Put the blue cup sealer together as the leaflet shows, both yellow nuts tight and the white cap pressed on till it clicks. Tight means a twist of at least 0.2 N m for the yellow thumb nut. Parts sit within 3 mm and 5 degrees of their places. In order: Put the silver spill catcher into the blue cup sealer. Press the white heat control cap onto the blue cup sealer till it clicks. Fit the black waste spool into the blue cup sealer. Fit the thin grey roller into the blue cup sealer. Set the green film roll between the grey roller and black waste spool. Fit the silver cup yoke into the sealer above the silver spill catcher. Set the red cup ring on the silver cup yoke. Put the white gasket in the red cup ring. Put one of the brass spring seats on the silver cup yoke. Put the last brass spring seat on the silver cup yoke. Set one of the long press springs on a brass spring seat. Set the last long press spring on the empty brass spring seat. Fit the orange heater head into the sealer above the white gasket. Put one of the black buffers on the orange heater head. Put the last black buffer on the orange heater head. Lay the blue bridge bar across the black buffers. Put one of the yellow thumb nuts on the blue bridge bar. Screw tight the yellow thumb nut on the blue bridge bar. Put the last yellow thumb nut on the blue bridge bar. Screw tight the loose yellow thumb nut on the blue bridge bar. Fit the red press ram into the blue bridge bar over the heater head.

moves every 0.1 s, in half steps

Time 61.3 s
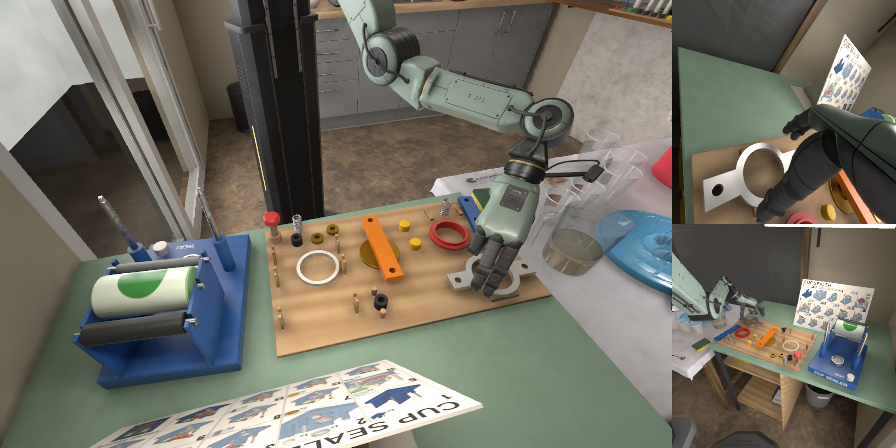C544 R577618347499600499443499418115t519488648i531625649m509624650r487548579e531551435

R524504505500502498500
hold
hold
hold
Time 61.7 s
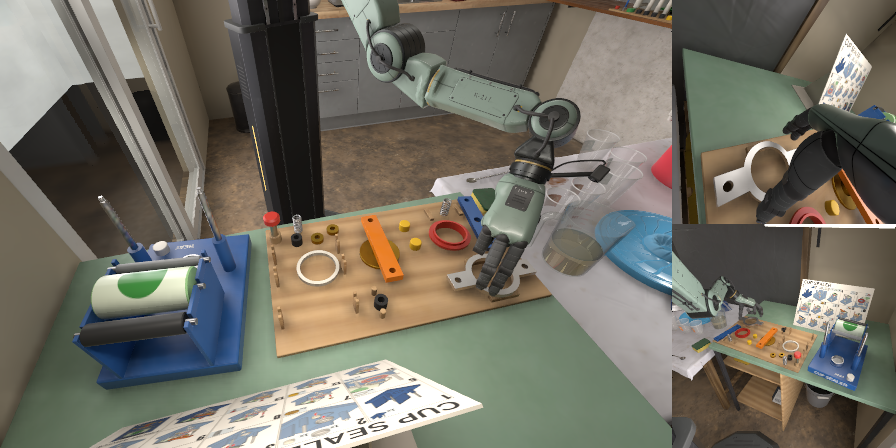C544 R580619348500600499443499418115t519488648i531625649m509624650r487548579e533549434

hold
R500500500
hold
R500502500
R500502498
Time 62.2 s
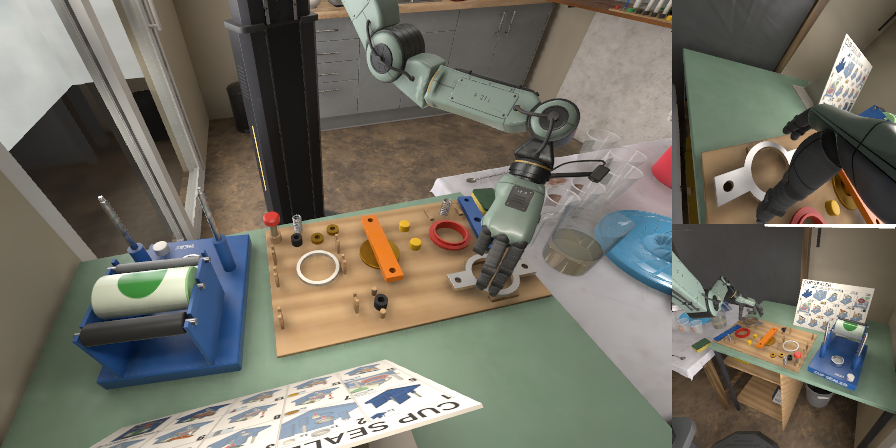C544 R581619348500600499443499418115t519488648i531625649m509624650r487548579e533549434

hold
hold
R498502502
R498514504
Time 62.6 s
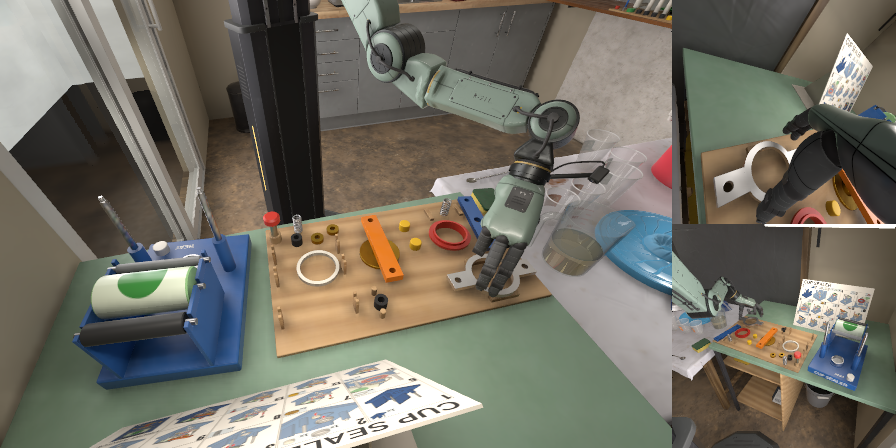C544 R580620347500600499443499418115t519488648i531625649m509624650r487548579e533549434

R498526504
R498530502
R500528500t500504501i500496501m500499500
R500524500t500508501i500492501m500496500
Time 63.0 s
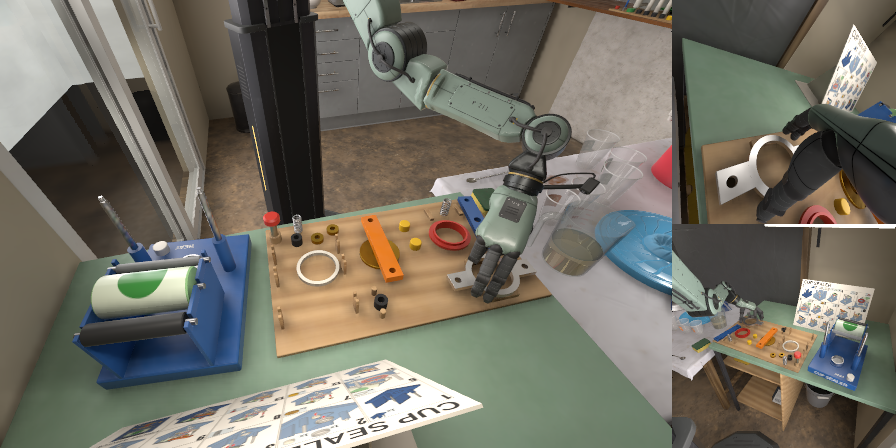C544 R580626348500600499443499418113t520491649i531622650m509624650r487548579e534548434

R500518500
Rt500504500i500495500m500495500
R500502500t500498500i500496500m500495500
Ri500496500m500495500
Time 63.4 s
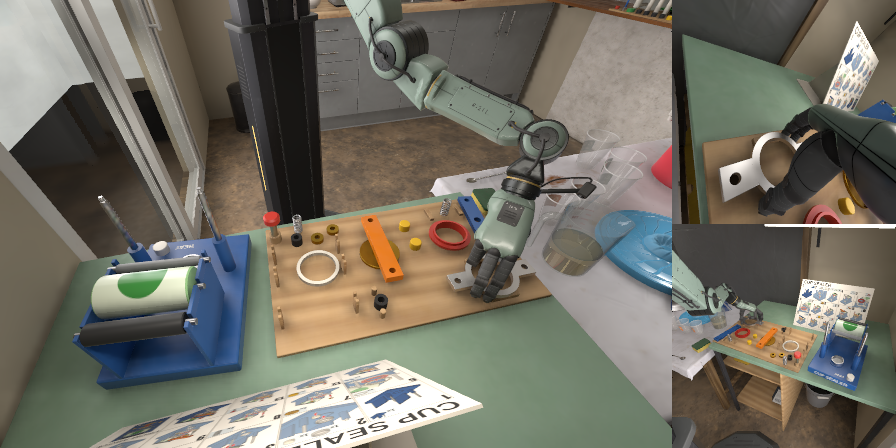C544 R580628348500600499443499418103t520494649i531615650m508617650r487548579e534548433

Ri500501500m500495500
Rm500495500
Rm500495500
Rm500495500
Rt500511502i499495501r500500499
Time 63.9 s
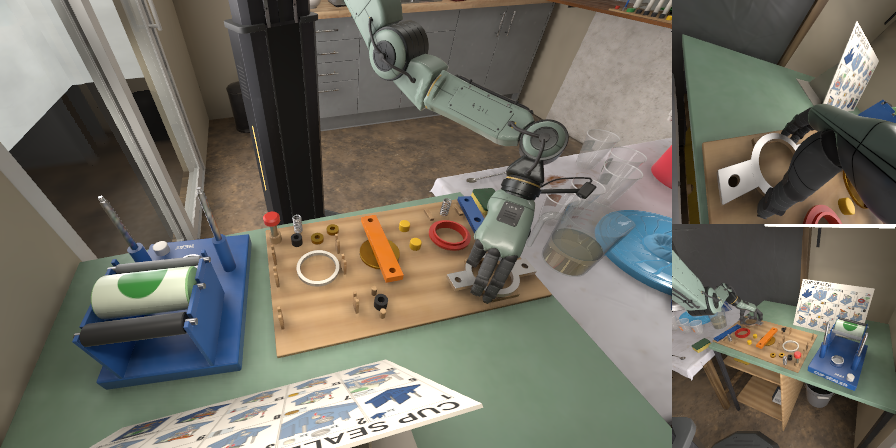C544 R580628348500600499443499418102t520492649i531616650m508612650r487548579e534548433

Rt500524503i499489501m500491499r500500497
Rt500534502i499484501m499486499r500500496
Rm499484499
Ri499486501m500483499r500500497
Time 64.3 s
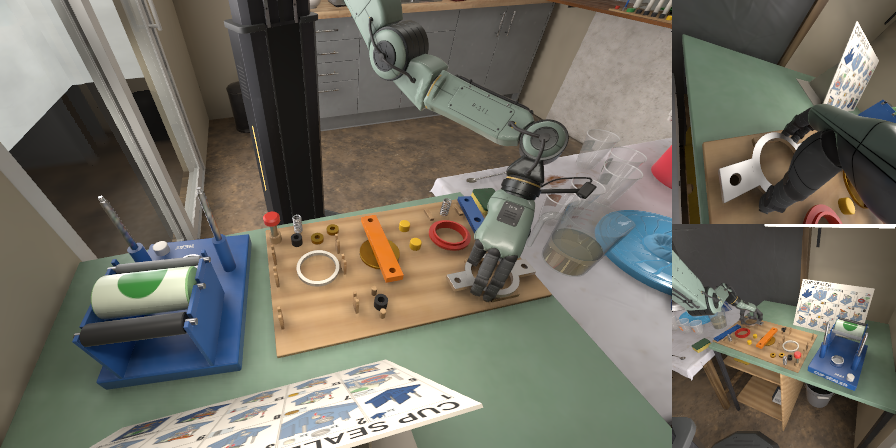C544 R580628348500600499443499418096t520497650i531613650m508612650r487548575e534548433

R498496500t501530501r500500497
R498474500r500500497
R492454500r500501497
R470448501
